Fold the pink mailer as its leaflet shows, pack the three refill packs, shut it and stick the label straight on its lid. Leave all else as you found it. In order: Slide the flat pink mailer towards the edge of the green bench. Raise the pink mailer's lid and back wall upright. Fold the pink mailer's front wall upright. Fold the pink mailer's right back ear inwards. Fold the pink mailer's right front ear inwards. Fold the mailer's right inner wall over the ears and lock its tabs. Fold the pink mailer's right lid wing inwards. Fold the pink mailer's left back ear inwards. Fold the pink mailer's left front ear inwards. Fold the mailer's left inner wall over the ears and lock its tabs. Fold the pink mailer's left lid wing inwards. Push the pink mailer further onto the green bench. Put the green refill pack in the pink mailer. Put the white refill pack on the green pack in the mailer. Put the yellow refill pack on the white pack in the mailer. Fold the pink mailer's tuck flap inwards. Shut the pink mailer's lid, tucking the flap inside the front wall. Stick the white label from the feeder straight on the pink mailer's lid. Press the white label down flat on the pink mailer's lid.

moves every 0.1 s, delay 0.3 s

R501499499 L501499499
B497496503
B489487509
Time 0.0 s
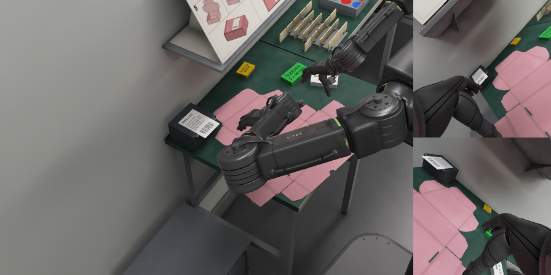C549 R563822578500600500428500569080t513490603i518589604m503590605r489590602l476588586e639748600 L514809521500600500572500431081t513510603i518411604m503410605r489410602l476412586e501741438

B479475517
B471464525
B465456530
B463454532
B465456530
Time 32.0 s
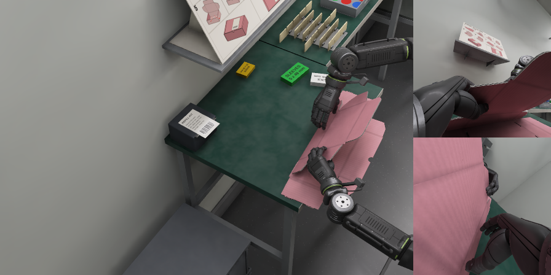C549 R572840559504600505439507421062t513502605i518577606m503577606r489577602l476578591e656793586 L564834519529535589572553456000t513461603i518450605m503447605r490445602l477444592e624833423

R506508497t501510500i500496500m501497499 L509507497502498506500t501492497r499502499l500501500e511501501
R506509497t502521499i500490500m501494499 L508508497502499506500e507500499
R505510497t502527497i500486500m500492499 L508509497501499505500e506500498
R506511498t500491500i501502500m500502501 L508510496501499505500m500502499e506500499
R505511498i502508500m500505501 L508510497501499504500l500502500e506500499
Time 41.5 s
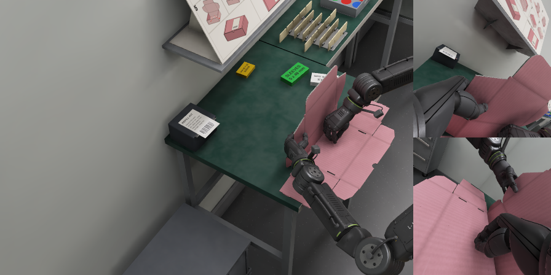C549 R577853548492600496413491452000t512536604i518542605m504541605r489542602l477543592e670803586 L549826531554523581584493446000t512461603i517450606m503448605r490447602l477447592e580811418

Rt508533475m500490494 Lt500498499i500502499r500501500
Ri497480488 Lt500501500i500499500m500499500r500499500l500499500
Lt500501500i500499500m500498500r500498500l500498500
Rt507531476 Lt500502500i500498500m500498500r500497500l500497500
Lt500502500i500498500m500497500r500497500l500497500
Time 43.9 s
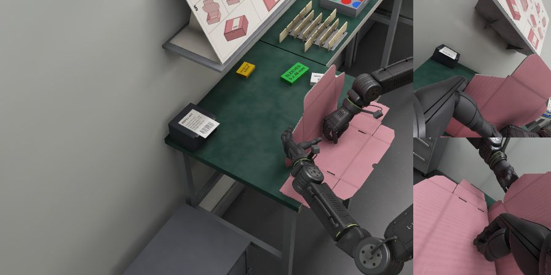C549 R576854547492600495413490452000t511537600i520539604m503539603r489542602l477543592e669804586 L549826531554523581584493446081t513510603i518412604m503411605r490410602l477412586e580811418

L500499501499500498500
L499499502499500497500
L499499502499500497500
Rt499498500 L498499502499500497500
Ri502505502m498504503 L497499500
L495499496500500498500
L487499485500500498500
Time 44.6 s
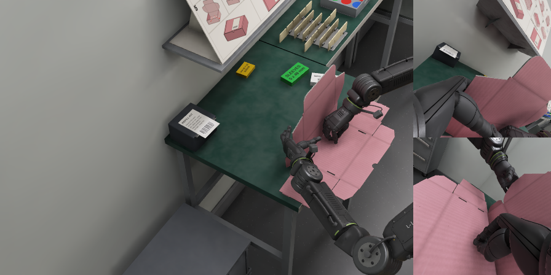C549 R576854547492600495413490452000t511537600i520539604m503539603r489542602l477543592e669804586 L548826532554522581584490446081t513510603i518412604m503411605r490410602l477412586e579810418

L477500473
L469500463499500499500
Rm499504503 L467499459499501500500
L473499463496507506500
Rt498498500i501503501 L482498470492515514500
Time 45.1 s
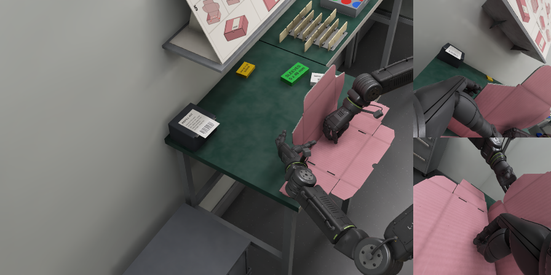C549 R577854548491600495413490452000t511537600i520540605m502539604r489542602l477543592e669804586 L544826528555521581584487447081t513510603i518412604m503411605r490410602l477412586e580810417

L492497477488525524500e480479505
L500497479484532532500
Rt498499501 L507498479482537536500
L514499479480537537500
L521503480478529537500
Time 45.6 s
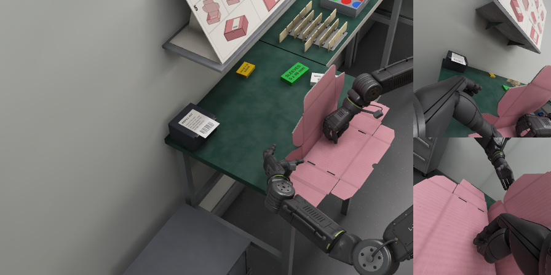C549 R577854548492600496413490452000t511536600i520540605m502539604r489542602l477543592e670804586 L534826512564539566574495432081t513510603i518412605m503410605r490410602l476412586e577806415

L529508483478518537500
L541517491478501537500
Ri500502501 L554525499481489535500
L566530506486482535500
L573531510491481534500
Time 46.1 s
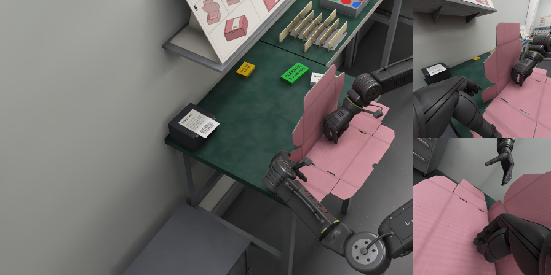C549 R577854548492600495413490452000t511536600i520540605m502539604r489542602l477543592e670803586 L541829502548585521540500408081t513510603i518412605m503410605r490410602l476412586e571795412

L573526510501484530500
Ri500501500 L572522508510489525500
L571519504515495521500
L572519502517498519500
L556513501513499514500
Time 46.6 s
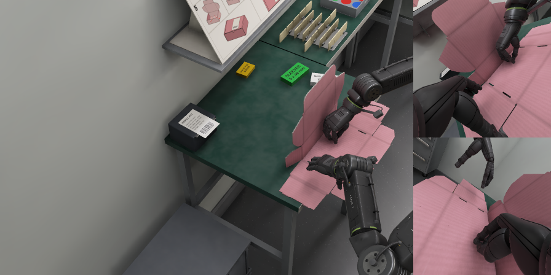C549 R577854548492600495413490452000t511536600i520540605m502539604r489542602l477543592e669803586 L567842504498599512559510420081t513510603i518412605m503410605r490410602l476412586e578800404

L533508501
Ri500499500m499503502
hold
Ri499499500 L500501500500500500500
hold
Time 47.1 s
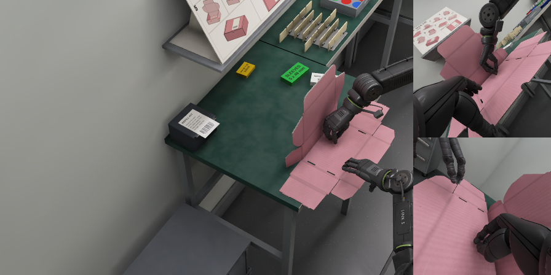C549 R577854548491600495413490452000t511536600i520541605m502540604r489542602l477543592e669803586 L589847505477593530557537427081t513510603i518412605m503410605r490410602l476412586e600815400

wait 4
Ri500499500 L500501501
hold
hold
Ri499499499
hold
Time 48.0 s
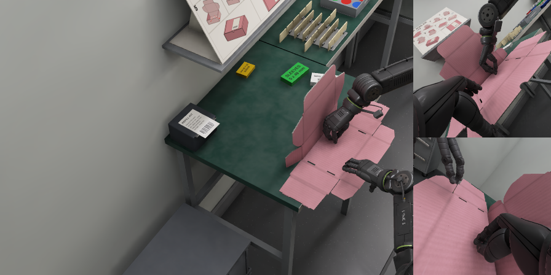C549 R577854548492600495413490452000t510536601i519540605m502539604r489542602l477543592e669803586 L589848505477593530557538427081t513510603i518412605m503410605r490410602l476412586e600815400

hold
R502506501 L500499500
Ri499498500 L501497500
R502507501e500496498 L501492500e499492500
Re500492496 L501488500e499487500
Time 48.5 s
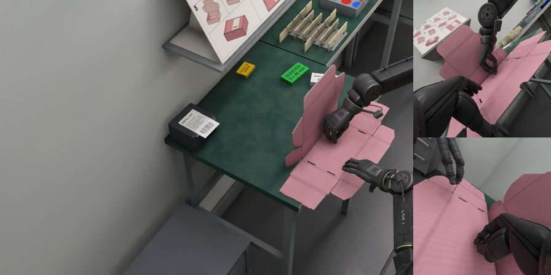C549 R577854548492600495413490452000t510536601i519541605m502539604r489542602l477543592e669803586 L589848505477593530557538427081t513510603i518412605m503410605r490410602l476412586e600815400

Re500489494 L500483500e500481500
Re500488493 L500481500e500479500
Rm499504503e499486492 L500477500e500477500
Re499485491 L500476500e500475500
Re499485491 L500476501e500475500
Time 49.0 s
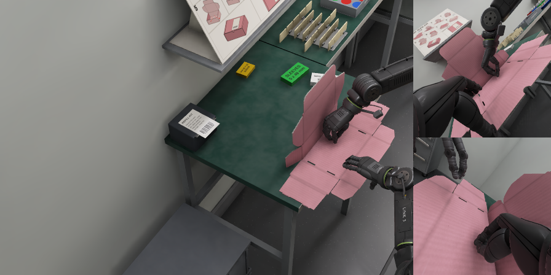C549 R576854548492600495413490452000t510535601i518540605m502539604r489542602l477543592e669801585 L589844505477593530557538427081t513510603i518412605m503410605r490410602l476412586e600812400

Re499486491 L501477501e500477500
R502506501e498487492 L501479500e500479500
Re499490493 L501482500e500482499
R503505501 L500487500e500486499
Rm499505503 L500492501
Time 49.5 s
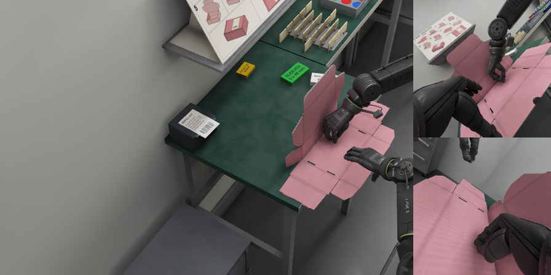C549 R576854548492600495413490452000t510535601i518540605m502539604r489542602l477543592e668794582 L589833505477593530557538427081t513510603i518412605m503410605r490410602l476412586e600802400

hold
hold
hold
L513529492507501505500
Rt499500499 L525559483513502509500e548505479
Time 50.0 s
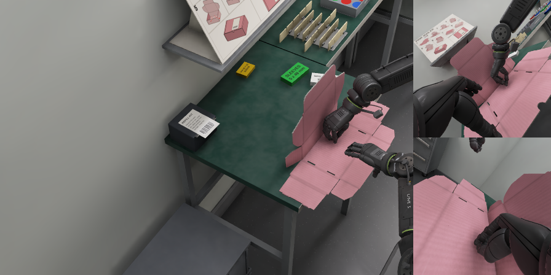C549 R577854548492600495413490452000t510535601i518540605m502540604r489542602l477543592e668791580 L589829505477593530557538427081t513510603i518412605m503410605r490410602l476412586e600796400

Rm498504503 L536582478518505512500e560509481
L538585479519507514500e547513498
L534579486519508514500e526519516
Rm499504503 L527567493520508514500
L519549500520507513500
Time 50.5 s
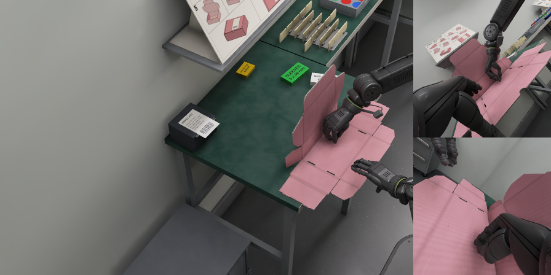C549 R577854548492600496413490452000t510535600i518540605m502540604r489542602l477543592e668791580 L595847501468584544551554433081t513510603i518412605m503410605r490410602l476412586e612798396

L513531506518507511500
L501517516513505508500
L488507527
L483497529
L486487522498499499500
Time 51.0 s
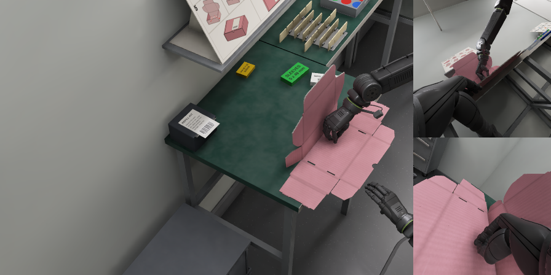C549 R577854548492600496413490452000t510535600i518540605m502540604r489542602l477543592e668791580 L605870500459561568531579448081t513510603i518412605m503410605r490410602l476412586e618807407

L492477512496497498500
L496470505494495497500
R502506500 L497466504492494495500m500497499
L496464506490493493500m500496499
L492465509489493492500m500495498
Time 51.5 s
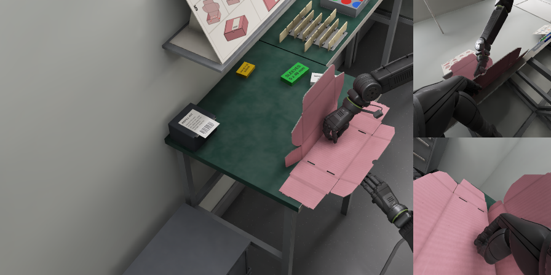C549 R576854548491600496413490452000t510535600i518540605m502540604r489542602l477543592e668791580 L600868509458559569530581450081t513510603i518412605m503413606r490410602l476412586e616810414

L487467513487492491500m500494498
L481470517485492489500m500493498r500497499
Rt499501500 L477474520483492486500
R503508500 L475482522480494484500m500493498r499494499
L474491524479496482500r499493499
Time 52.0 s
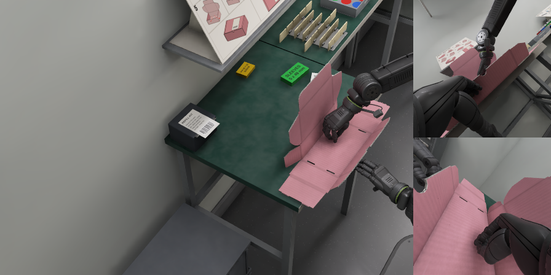C549 R576853548491600495413490452000t510534600i518539605m502539604r489542602l477543592e668791580 L597855511459572555543569442081t513510603i518412605m503414606r490413603l477413586e622807406

Rt500501500m500502501 L480498520482498485500m500493499
Rm500501501 L488501512488500490500r499495498
L496502504494500496500
Rt500501500 Lr500501500
Lm501497500r501503501
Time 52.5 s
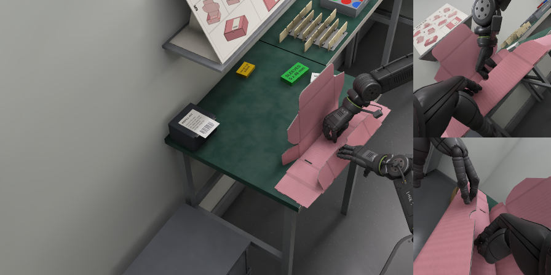C549 R576854548491600496413490452000t509535600i518540605m502541604r489542602l477543592e668791580 L587848520475593528562538432081t513510603i518412605m503409604r489408602l476412586e617811415

hold
hold
L499492494498501499500m501498500
L499478488495503497500
Rt500502501m500500502 L498469486493505495500m500498500
L497471489492506494500m499499500e468487495
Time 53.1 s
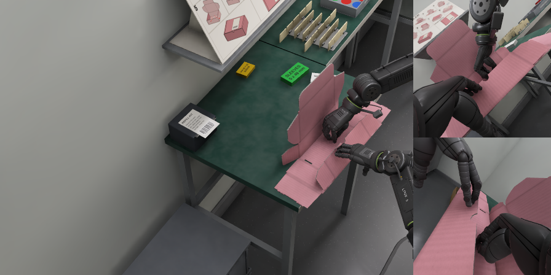C549 R576854548491600496413490452000t509535601i518540605m502541604r489542602l477543592e668791580 L586848521477594526563535431081t513510603i518412605m503409605r490409602l476412586e615811417

Rt500502500 L491479501491505492500
L484486515489504491500m500502500
L483498520489503492500m500503500
L489510515490502493500
Rm500501501 L495522507492500494500
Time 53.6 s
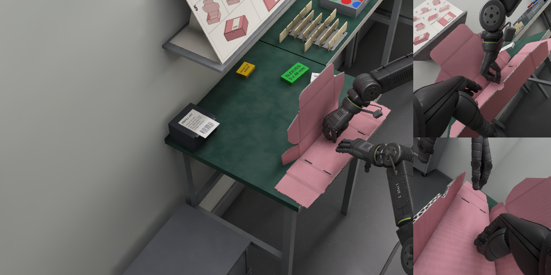C549 R576854548491600496413490452000t509535602i518540605m502541605r489542602l477543592e668791580 L586838517485597519560525424081t513510603i518412605m504408605r490410602l476412586e605807415

L498527502493500495500
L497526503494500496500
L495521504495500496500
L494517506496500497500
L493515505
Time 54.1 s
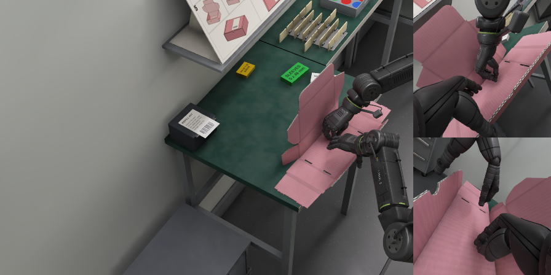C549 R576854548491600496413490452000t509535601i518540605m502541604r489542602l477543592e668791580 L581843522496600506560507421081t513510603i518412605m504410605r490410602l476412586e599807425

L494514505499500499500
L495515504
L497516503
L498516502
L499512500
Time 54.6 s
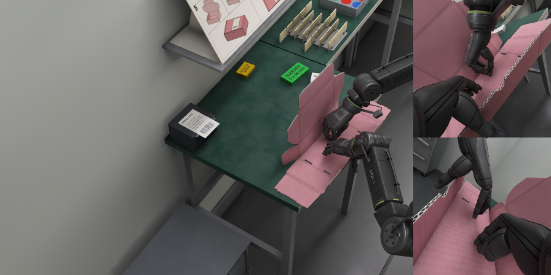C549 R576854548491600496413490452000t509536601i518540605m502542604r489542602l477543592e668791580 L579850524500600500560500420081t513511603i518412605m504410605r490410602l476412586e598808430

L500510499m500499501
hold
Rm500499501
L499508500497500498500m500499502
hold
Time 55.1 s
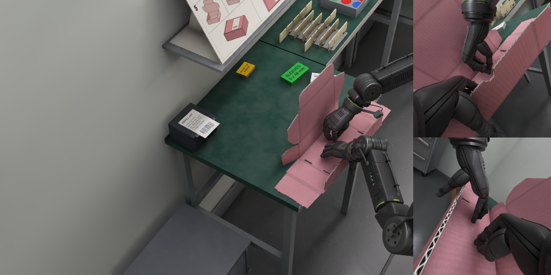C549 R577854548491600496413490452000t509536601i518540605m502542605r489542602l477543592e668791580 L578854525498600502560503420081t513511603i518412604m504411604r490410602l476412586e599808430

Lm500498503
hold
R501498499500502499500t499498501i501502501m500503502r500504501l499504501 Lm499498503
R500487499500506499500t499487502i501513503m500513503r499510501l498512502 Lm499497502
R503473502499508499500t499477501i501523502m499523502r498521500l499520501
R509462508499509499500t501478501i500522501m500519500r500521500l500520499 L500510499
R524457520500508500500i499516499m501513498r501514499 Lm499496501
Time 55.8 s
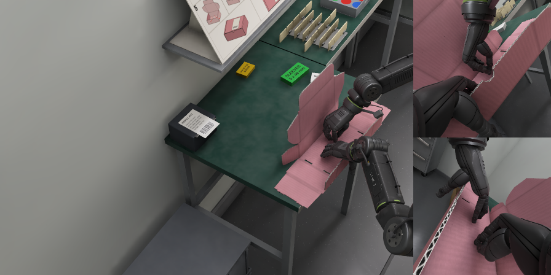C549 R577853548491600496413491452000t509535602i518540605m502542605r489543602l477544592e668791580 L578854525497600503560504420081t513511603i518412604m504412605r490410602l476412586e599809430

R539457533500508500500t502494500i499509498m502507498r501507499l501508499 Lm499495501
R549467546496510499500m501504499
R552481555490513496500t501499501
R551493563484516495500t501500501 Lt500499500
R550498570480519494500t501500501 Lm500495501
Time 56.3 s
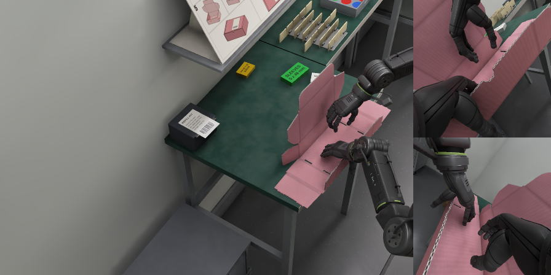C549 R584839553491600497408491463042t510511603i518566606m502566606r489566602l476568592e678787587 L578854525497600503560504420081t513511603i518412604m503411605r490410602l476412586e600809430

R541500567479520494500
R527501558478521494500t501500500
R506506546475524496500t501500500m501500500
R486514537472528499500 Lt500501500m501495500
R466525531470532501500
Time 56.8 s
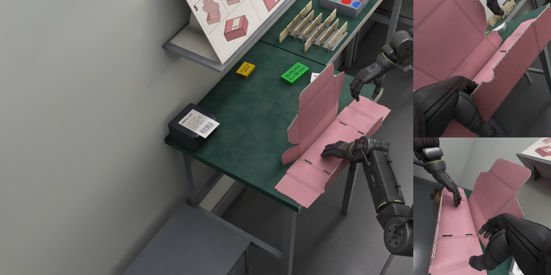C549 R605833578494597478401491488044t511511604i518567605m503568605r489568602l477570592e702775595 L578854525497600503560504420081t513510603i518412604m503411606r490410602l476412586e600809430

R452534528470533502500e458535482 Lm501495500
R456531520477526502500 Lt500499500
R471519511487516501500
Lt500499500
Lm500494501
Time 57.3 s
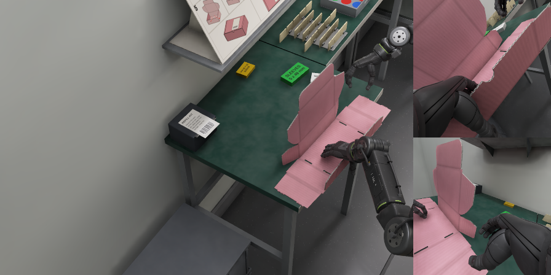C549 R602838592483584448403496525044t512511604i518568605m504568605r489568602l477570592e697781592 L578854525497600503560504420081t513511603i518412604m503411605r490410602l476412586e600809430

Lt500499500
L499509500m500494501
Lt500499500
Lt500499500
R497502501 Lt500499500m501493500
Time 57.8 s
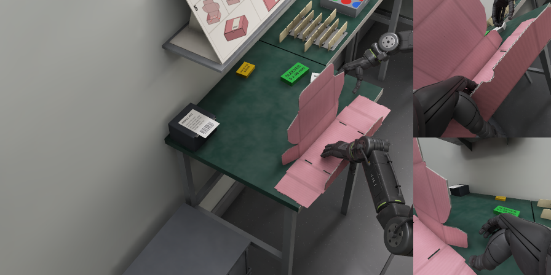C549 R592844596471574439410500543044t512511604i518568605m504568605r489568602l477570592e691785589 L578854525497600503560504420081t513510603i518412604m503411605r490410602l476412586e600809430

R496503502 Lt500498500
hold
hold
Lt499499500
hold
Lm500493500
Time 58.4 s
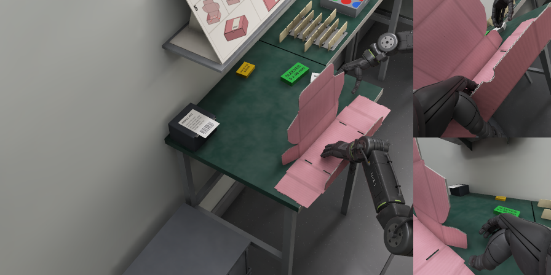C549 R592844596471574440410500543044t512511604i518568605m504568605r489568602l477570592e690786589 L578854525497600503560504420081t513507603i518412604m504411605r490410602l476412586e600809430

hold
Lm500492500
hold
hold
Lt501500500
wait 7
Lm500491499
hold
Lt500501501
Lt500501500m501499501
Lm501502502
Lt500499500m501504503
Lm501506503
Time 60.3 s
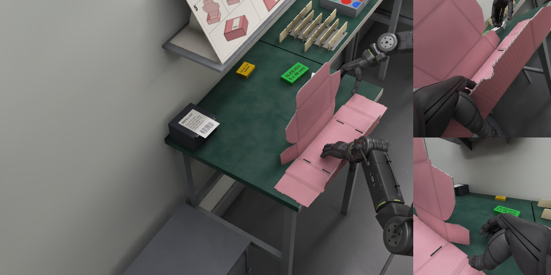C549 R591844596471574440410500543044t512511604i518568605m504568605r489568602l477570592e690786589 L578855525497600503560504420081t513507604i518411604m503402603r490410602l476412586e600809430

Lm501507503
Lm501509503
Lt499499500m501510503
Lm501511503
Lm500512503
Li500498500m500514503
Li500498499m500515502
Lm501516503
Lm501517503
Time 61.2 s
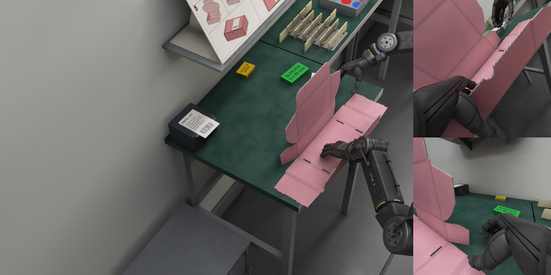C549 R591844596471574440410500543044t512511604i518568605m504568605r489568602l477570592e690786589 L578854525497600503560504420081t513506603i518412605m503404604r490410602l476412586e600809430

R497501496 Lt501500500m501517503
R486505486500499500500 Lm501518503
R478508477500498500500 Lm501519503
R480508475 Lm501521503
R491504478501499500500 Li500501501
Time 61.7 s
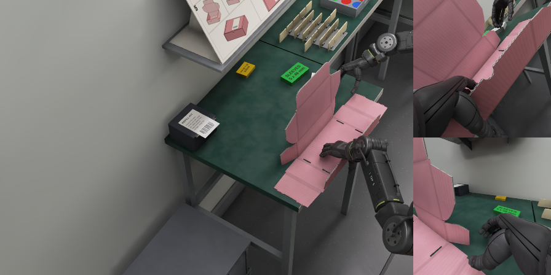C549 R591845596471574440410500543044t512511604i518568605m504568605r489568602l477570592e690786589 L577855526497600503560504420081t513506603i518410604m503405603r490410602l476412586e599809430

R508500482504499499500 Lm500522504
R519496482507499497500 Lm500523504
R525494481511500495500 Lm500524503
R525493477513500494500 Lm501525503
R521494471515499493500e517482512 Lm501526503
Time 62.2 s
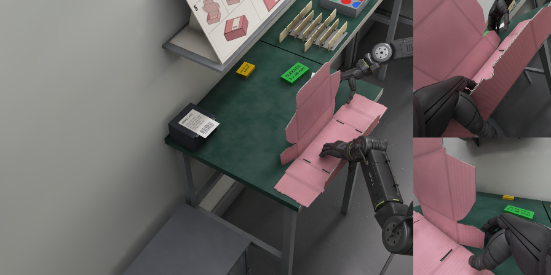C549 R587847587473576441409500541044t512511604i518568605m504568605r489568602l477570592e686788587 L577854526497600503560504420081t513507603i518410604m503406604r490410602l476412586e599809430

R515495467519498492500e511496502 Lm501526503
R506495465525497492500e502510494 Lm501527503
R497495465530497493500i500499500e492520487 Lm501528503
R487495468532497496500 Lm501528502
R479495472531497499500i500499500 Lt499499500m501529502
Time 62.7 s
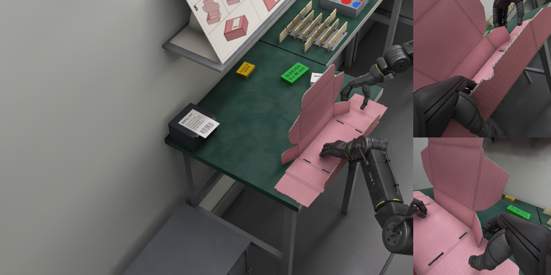C549 R597846577482589459408500540045t512511604i518568605m504568605r489568602l477570592e695780593 L577854526497600503560504420081t513507603i518411604m503406604r490410602l476412586e599809430

R474498477527498503500 Lm501529502
R471501481521500507500 Lm501530502
R470505487514505510500 Lm501531501
R472506492509508511500
R481505496505508508500 Lt500501500
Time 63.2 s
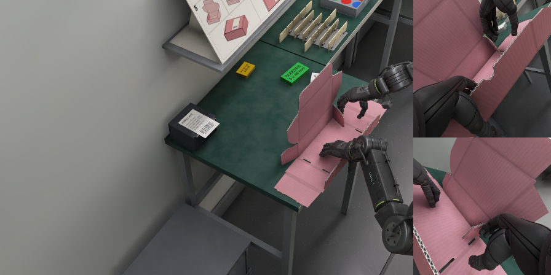C549 R591844567486599496407488535044t512511604i517567605m504568605r489568602l477570592e689790586 L577854526497600503560504420081t513506603i518411604m503407605r490410602l476412586e599809430

Ri500501500
Rm500504500 Lt501500500
Rm500505501
Rm500506501r501501500 Lm500526501
Rm499507501
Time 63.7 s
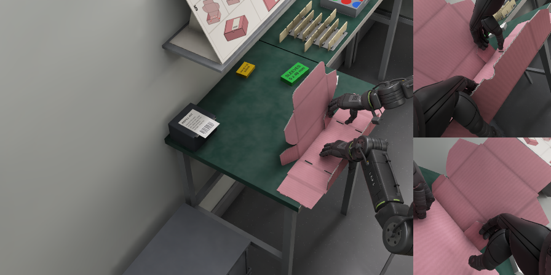C549 R582845564474596512413472540042t512511604i517567605m504564605r489567602l477570592e683798577 L577854526497600503560505420081t513507603i518411604m504412605r490410602l476412586e599809430

Rm499508501
Lm501525501
Rm500508501 Lm501524502
R499501501499499499500m500508501
R508498503498496495500m500509501r499500500
R520494505496492491500 Lt499500500m501523502
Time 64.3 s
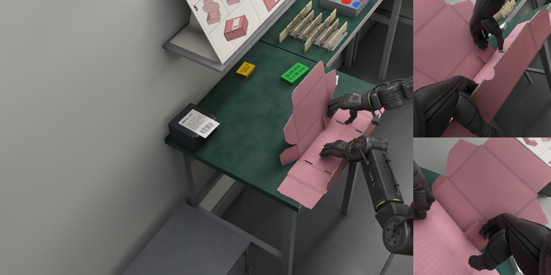C549 R582845564474596512413471540043t512511604i517568605m503565605r490568602l477570592e683798577 L577854526497600503560505420081t514507603i518411604m503412605r490410602l476412586e599809430

R532494511496495490500
R540498518497501493500e530481521
R546501526499506497500m500499499 Lm500521501
R549501532500508500500m500495499
R548500524501508501500m500495499 Lm500520501
